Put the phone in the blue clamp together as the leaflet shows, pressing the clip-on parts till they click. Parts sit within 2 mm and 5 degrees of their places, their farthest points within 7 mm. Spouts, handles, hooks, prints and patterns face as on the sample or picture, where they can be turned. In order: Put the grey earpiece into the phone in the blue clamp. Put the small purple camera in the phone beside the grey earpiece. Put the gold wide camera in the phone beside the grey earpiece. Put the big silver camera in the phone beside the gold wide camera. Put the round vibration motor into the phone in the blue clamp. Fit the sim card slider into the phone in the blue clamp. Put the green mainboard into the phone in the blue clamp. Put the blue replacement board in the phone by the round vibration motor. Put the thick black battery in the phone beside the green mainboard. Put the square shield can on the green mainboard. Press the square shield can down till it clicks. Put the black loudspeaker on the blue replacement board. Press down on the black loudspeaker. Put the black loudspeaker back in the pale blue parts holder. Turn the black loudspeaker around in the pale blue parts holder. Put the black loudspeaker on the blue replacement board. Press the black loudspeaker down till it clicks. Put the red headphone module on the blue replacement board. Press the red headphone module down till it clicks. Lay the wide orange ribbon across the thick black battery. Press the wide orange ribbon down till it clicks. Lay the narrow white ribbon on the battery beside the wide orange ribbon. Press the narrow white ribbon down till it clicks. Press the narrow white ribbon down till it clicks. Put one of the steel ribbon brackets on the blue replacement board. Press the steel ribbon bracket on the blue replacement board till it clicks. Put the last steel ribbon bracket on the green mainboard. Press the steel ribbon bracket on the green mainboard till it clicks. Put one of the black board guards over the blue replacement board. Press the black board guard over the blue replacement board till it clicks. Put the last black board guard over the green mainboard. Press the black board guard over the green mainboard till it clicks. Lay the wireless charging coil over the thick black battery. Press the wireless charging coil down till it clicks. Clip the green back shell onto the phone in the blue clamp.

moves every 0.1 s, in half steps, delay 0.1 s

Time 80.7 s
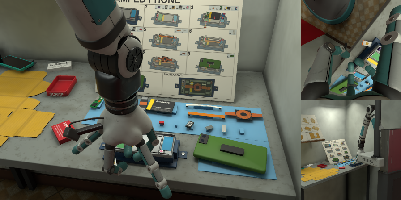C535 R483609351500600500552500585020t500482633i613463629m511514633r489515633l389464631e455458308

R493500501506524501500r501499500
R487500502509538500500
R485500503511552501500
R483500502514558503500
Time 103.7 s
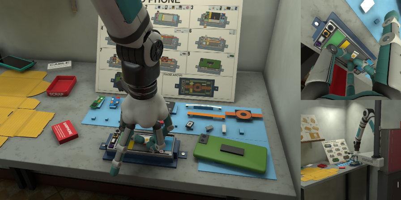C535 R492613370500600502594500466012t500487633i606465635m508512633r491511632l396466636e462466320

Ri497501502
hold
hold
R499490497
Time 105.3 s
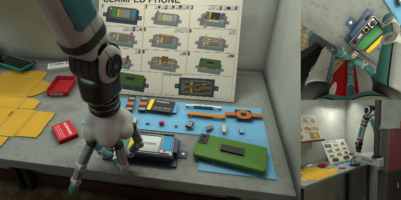C535 R475613357501600505590501457012t500488633i603466637m509512633r492511632l397466636e453459313

hold
hold
R499498497
hold
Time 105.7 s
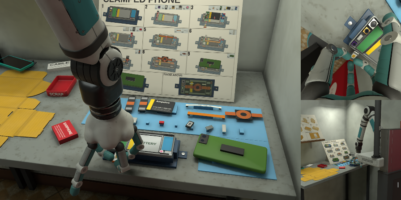C535 R475615358501600505590501457012t500488633i603466637m509512633r492511632l397466636e454460315

hold
hold
R501498498
R500498500
R502500501
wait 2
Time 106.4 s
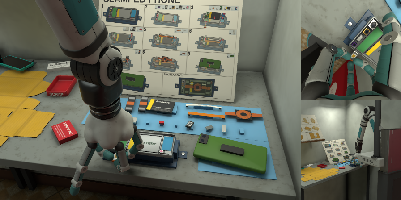C535 R475615358501600505590501457012t500488633i603466637m509512633r492511632l397466636e454461315

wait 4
R500498500500502500500t500501499m498499499r501499499
hold
R500498500500502500500
R500498500500504500500
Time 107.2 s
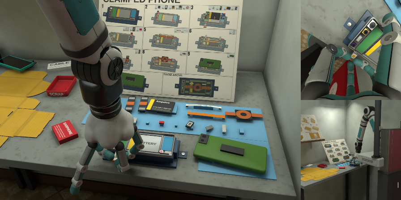C535 R475615358501600505590501456012t500488632i603466637m508512633r491511632l397466636e454461315

R501498503
R501498503502504501500
hold
R502498501500502500500
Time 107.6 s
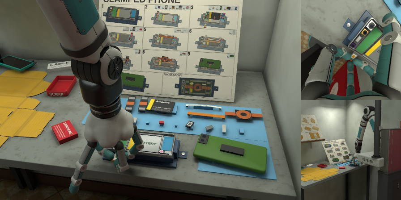C535 R475615359501600505588502453012t500488632i603466637m507512633r490511633l397466636e454461315

R501498503500502500500
hold
hold
hold
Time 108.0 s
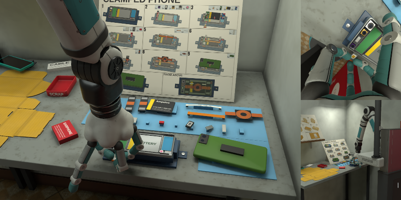C535 R475615359501600505588502453012t500488632i603466637m507513633r490512633l397466636e454461316

hold
R501498498
R502498496m501497499r504499498
R501496494
R499496493
hold
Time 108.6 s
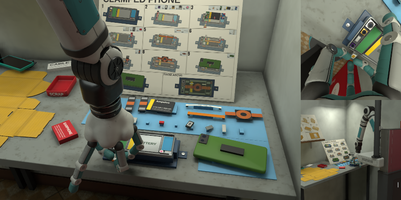C535 R475614359501600505588502453012t500487632i603466637m508512633r492512632l397466636e454461315

hold
hold
hold
hold
R501500498501504498500
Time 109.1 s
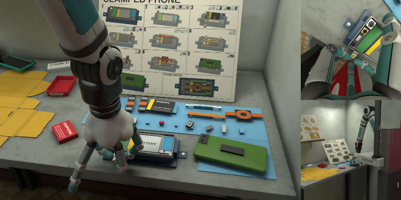C535 R475614358501600505588502453012t500487632i603466637m509512633r492512632l397466636e454461315

R502502496500506496500
R500502496500508496500t500501500m498499498r501499499
R501500498500508496500
R501500498
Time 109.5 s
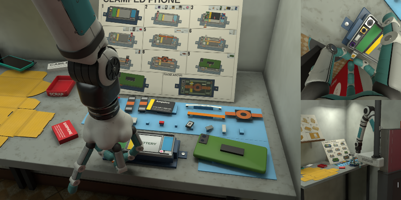C535 R475615358504600505586499448012t500487633i603466637m509512633r492512632l397466636e453461315

hold
hold
hold
hold
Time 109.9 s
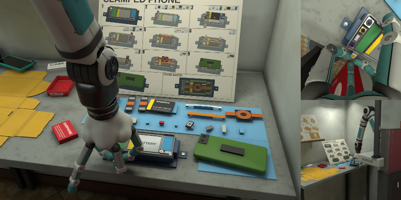C535 R475615358505600505585499448012t500487633i603466637m508512633r492511632l397466636e453461316

hold
hold
R502498496
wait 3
R501498498498500508500
R503498499500500513500
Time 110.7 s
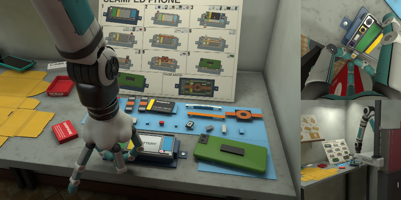C535 R475615358504600504585499448012t500487633i603466637m508512633r492511632l397466636e453461315

R504498502502500510500
R502498501500500504500
R500498500
R500498500
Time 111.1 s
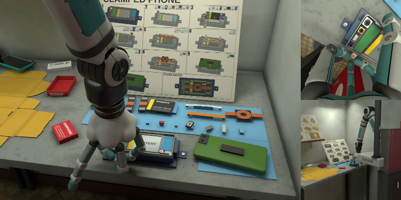C535 R475615359498600504585504448012t500487633i603466637m508512632r491511632l397466636e455461316

hold
hold
hold
hold
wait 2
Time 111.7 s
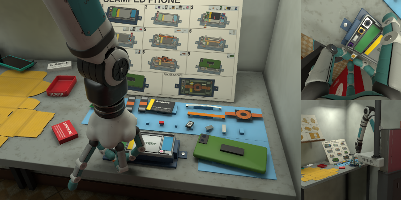C535 R475615359498600504585504448012t500487633i603466637m508512632r491511632l397466636e455461316

R500498496t500502498m500499500r501499499
R498500495500494500500
R498500495500490500500
R498500495500492500500
R500498496
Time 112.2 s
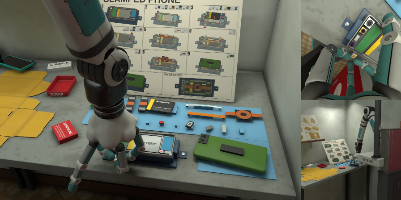C535 R475615358498600504587504451012t500488632i603466637m508512633r491511632l397466636e455461316

hold
hold
Rt500501499m499498498
hold
hold
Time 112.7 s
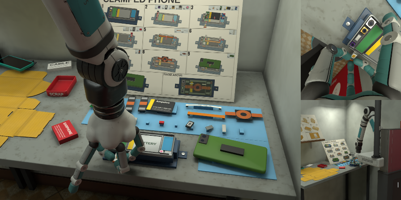C535 R475615358498600504588504452012t500488632i603466637m508512633r491511632l397466636e455461316

R499498497
hold
hold
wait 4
R498498499498500495500
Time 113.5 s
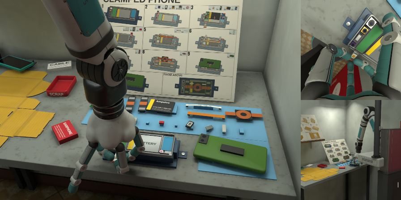C535 R475615358498600504588504452012t500488632i603466637m508512633r491511632l397466636e455461315

R498498499498500490500
R500498500500500491500
hold
R501498498500500500500
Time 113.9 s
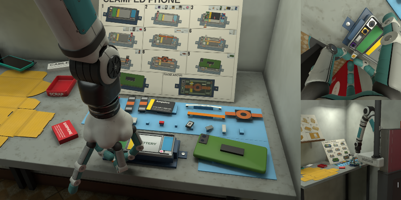C535 R475615358503600503588499452012t500488632i603466637m508512633r491511632l397466636e454461316

hold
hold
R501498498
R503498499t500501500m498498498
R502498501
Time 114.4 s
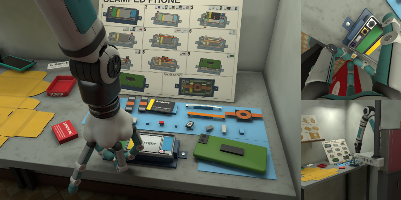C535 R475615358503600503588499452012t500488632i603466637m508512633r491511632l397466636e454461316

hold
R500500500
hold
R500498500
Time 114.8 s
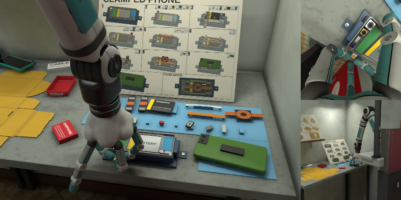C535 R475615359503600503588499452012t500488633i603466637m508512633r491511632l397466636e454461316

hold
R501498498
Rr502500499
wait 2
R501498498
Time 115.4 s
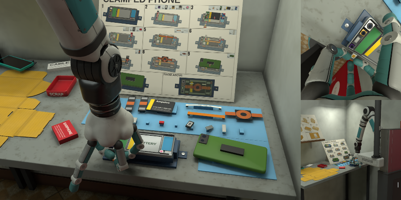C535 R475615359503600503588499452012t500488633i603466637m508512633r491511632l397466636e454461316

R501498498497500501500
R500498500
R502498501497500501500
R502496501497500501500
